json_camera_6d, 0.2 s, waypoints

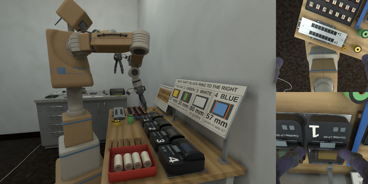R 42 97 824, 29 93 21, -19 -16 97, 55, tips 0 -36 146, 0 36 147. L -164 -168 1039, 0 99 16, 55 14 -83, 126, tips 0 75 146, 0 -74 147. Base. Camera 367, -1 -99 -16
{"right": {"position": [0.042, 0.097, 0.824], "rotation": [-0.938, 0.323, -0.128, -0.188, -0.162, 0.969], "gripper": 0.055, "thumb": [0.000, -0.036, 0.146], "index": [0.000, 0.036, 0.147]}, "left": {"position": [-0.164, -0.168, 1.039], "rotation": [0.837, -0.092, 0.539, 0.547, 0.136, -0.826], "gripper": 0.126, "thumb": [0.000, 0.075, 0.146], "index": [0.000, -0.074, 0.147]}, "base": [0.000, 0.000, 0.000]}

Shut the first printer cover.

{"right": {"position": [0.026, 0.070, 0.804], "rotation": [-0.959, 0.243, -0.148, -0.189, -0.155, 0.970], "gripper": 0.055, "thumb": [0.000, -0.036, 0.146], "index": [0.000, 0.036, 0.147]}, "left": {"position": [-0.163, -0.167, 1.039], "rotation": [0.837, -0.093, 0.539, 0.547, 0.135, -0.826], "gripper": 0.126, "thumb": [0.000, 0.075, 0.146], "index": [0.000, -0.074, 0.147]}, "base": [0.001, 0.001, 0.000]}
